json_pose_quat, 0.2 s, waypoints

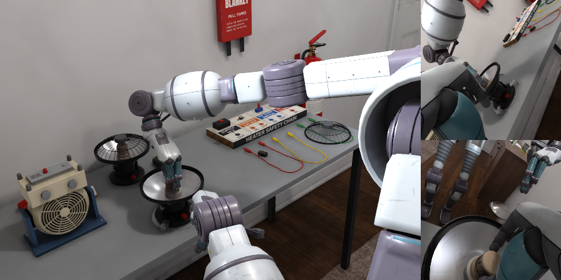R 789 55 898, 0 2 -100, -91 42 1, 27, tips 21 25 153, 22 91 155, 9 54 93. L 536 210 928, 42 -1 -91, -64 70 -31, 46, tips 22 -12 153, 21 -103 155, 9 -54 93. Base. Camera -63 813 1632, 59 -66 -47, -76 -64 -6
{"right": {"position": [0.789, 0.055, 0.898], "rotation": [0.004, -0.540, 0.842, 0.007], "gripper": 0.027, "thumb": [0.021, 0.025, 0.153], "index": [0.022, 0.091, 0.155], "middle": [0.009, 0.054, 0.093]}, "left": {"position": [0.536, 0.210, 0.928], "rotation": [0.197, -0.374, 0.902, -0.087], "gripper": 0.046, "thumb": [0.022, -0.012, 0.153], "index": [0.021, -0.103, 0.155], "middle": [0.009, -0.054, 0.093]}, "base": [0.000, 0.000, 0.000]}

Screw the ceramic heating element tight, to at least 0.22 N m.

{"right": {"position": [0.789, 0.052, 0.898], "rotation": [0.002, -0.541, 0.841, -0.001], "thumb": [0.022, 0.025, 0.153]}, "left": {"position": [0.536, 0.208, 0.928], "index": [0.021, -0.103, 0.154]}, "base": [0.000, 0.001, 0.000]}
